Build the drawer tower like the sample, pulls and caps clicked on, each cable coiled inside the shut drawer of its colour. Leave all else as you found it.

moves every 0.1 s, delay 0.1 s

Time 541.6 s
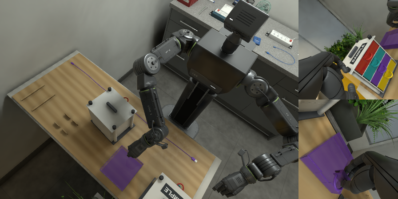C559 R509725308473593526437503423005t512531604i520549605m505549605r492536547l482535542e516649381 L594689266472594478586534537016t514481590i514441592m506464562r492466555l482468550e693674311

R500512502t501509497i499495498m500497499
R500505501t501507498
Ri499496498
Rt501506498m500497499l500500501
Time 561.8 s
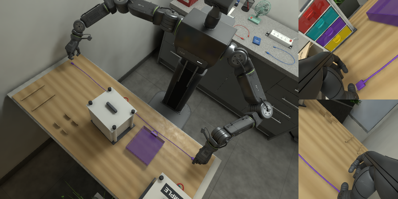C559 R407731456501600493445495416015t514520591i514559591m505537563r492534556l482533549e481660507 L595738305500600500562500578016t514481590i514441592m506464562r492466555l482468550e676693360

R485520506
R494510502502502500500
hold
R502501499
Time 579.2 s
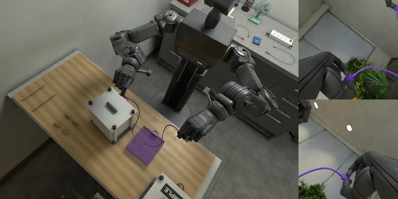C559 R493628327471544415501411454002t514528591i515547593m506538553r491536547l482535542e485669436 L542629295465585460576551541006t514474591i515451592m506462553r492464547l482465543e635644341

hold
hold
hold
hold
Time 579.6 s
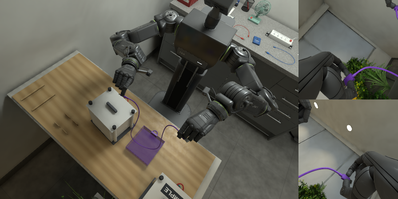C559 R493628327471544415501411454002t514528591i515547593m506538553r491536547l482535542e485669436 L542629295465585460576551541006t514474591i515451592m506462553r492464547l482465543e635644341

hold
hold
hold
R498502492499499500500 L502508501502501501500
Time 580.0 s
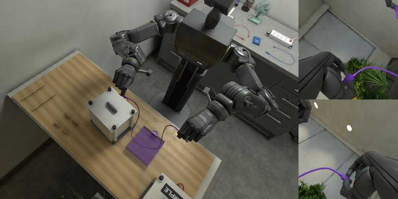C559 R493628327471544415501411454002t514528591i515547593m506538553r491536547l482535542e485669436 L542629295465585460576551541006t514474591i515451592m506462553r492464547l482465543e635644341

R496505483499498500500e506499490 L503517501504503503500
R494507476498497500500e508499487 L505525501507504505500
R494506475497497500500 L506528500509504507500
R493505476496496500500 L507530501512504508500
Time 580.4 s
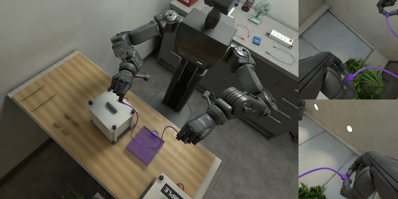C559 R491630320474542413502410456002t514528591i515547593m506538553r491536547l482535542e487669433 L543636295459585467574552542006t514474591i515451592m506462553r492464547l482465543e639649340

R493505478496496500500 L507530501513503508500
R493504480496496500500 L507529502513503508500
R494504483496497499500 L506527502512503508500
R496504488496497499500 L505524502510502506500
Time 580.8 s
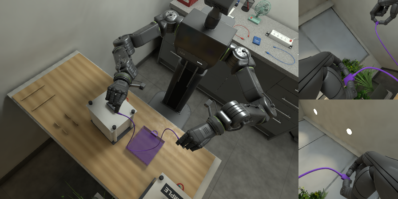C559 R489632312477538410504408460002t514528591i515547593m506538553r491536547l482535542e490669429 L545646295451585480571552547006t514474591i515451592m506462553r492464547l482465543e643656340

R497504493497498498500 L504519502507501504500
R497504500498500497500 L500514501505501501500
R496503507499503495500 L496510501503501498500
R494503514500505491500 L492507499503502494500
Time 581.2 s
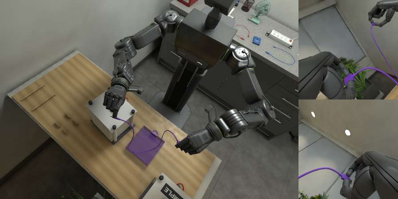C559 R488633310480536409502407463002t514528591i515547593m506538553r491536547l482535542e492670426 L545653295447584489570551550006t514474591i515451592m506462553r492464547l482465543e646661340

R492502520500507488500 L489505499504502491500
R490502525500509485500 L486504498505502490500
R490502528499510484500 L485503497505501489500
R492502530499509484500 L485503497504501489500
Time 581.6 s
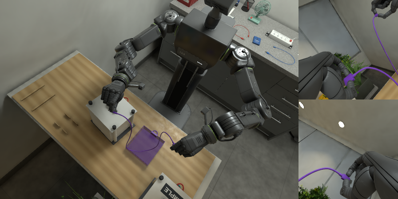C559 R485635316478539411485408463002t514528591i515547593m506538553r491536547l482535542e492677428 L542655294455589495576541551006t514474591i515451592m506462553r492464547l482465543e640659340

R494502530498508485500 L486503498503501489500
R499503529498507487500e500516509 L489505499502501491500
R504505527497505488500 L493507501501500494500
R514510526497501490500 L501513502498498498500e501502499
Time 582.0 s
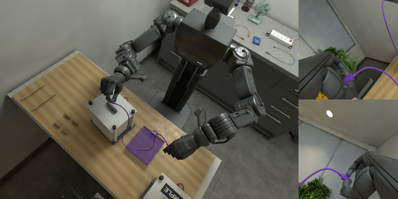C559 R483636326477542412466412467002t514528591i515547593m506538553r491536547l482535542e493684431 L537657293466594499581529551006t514474591i515451592m506462553r492464547l482465543e630654340

R524517527497497493500 L508519504496496502500
R535526530497492494500 L516528506492494507500
R544535533496488495500 L521535509489492510500
R550542536496485495500 L524542512487491513500
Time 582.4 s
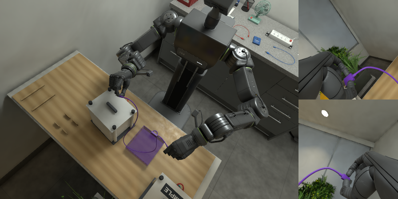C559 R492643336485540410459415469002t514528591i515547593m506538553r491536547l482535542e493693437 L540665294464593491577535554006t514474591i515451592m506462553r492464547l482465543e635658340

R553545537496483496500e511541544 L524546513486491514500
R551544535496483496500e511535545 L520548512485491514500
R547540531497483497500e511529542 L513547510484490512500
R538533524498484497500e508520534 L501547508484488511500
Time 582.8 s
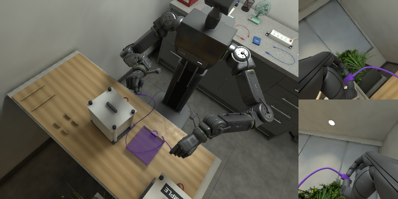C559 R512659350506536407461415465002t514528591i515547593m506538553r491536547l482535542e498710455 L548683297451581468561558553006t514474591i515451592m506462553r492464547l482465543e655676344

R527523516499486498500 L488548505483485510500
R514511506500489499500 L472550502482482509500
R502501496500492500500 L461552500481479508500
R491492487501493501500 L454551499481478506500e427562541
